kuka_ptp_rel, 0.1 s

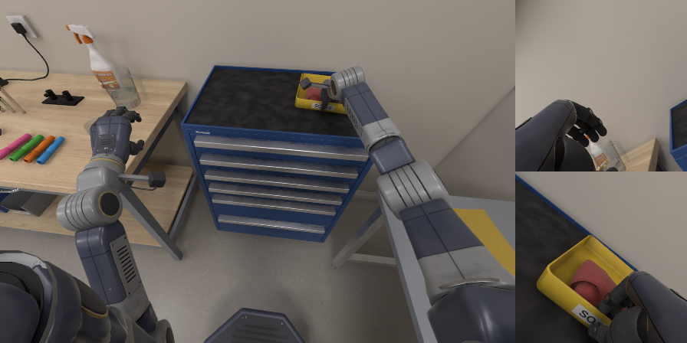R joints 5 76 -43 31 23 -50 24, 811 -145 224, 26 -1 -97, 97 -4 26, 0, tips 16 38 124, 22 50 125, 5 49 125, -12 50 121, -27 52 109. L joints 62 4 -33 130 21 -43 -13, 488 358 319, 79 21 -57, -55 -15 -82, 42, tips 15 -18 124, 21 -76 125, 4 -75 126, -13 -76 122, -28 -78 109. Torso joints 563. Base. Head 7 50. Camera 111 10 661, 64 8 -77, 12 -99 0

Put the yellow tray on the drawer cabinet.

R: PTP_REL {A1 1.58, A2 -1.33, A3 -0.29, A4 3.96, A5 -0.54, A6 0.04, A7 0.00}
L: PTP_REL {A1 -0.01, A2 -0.03, A3 -0.01, A4 0.06, A5 -0.03, A6 -0.02, A7 0.00}
L: GRIP(42.6)
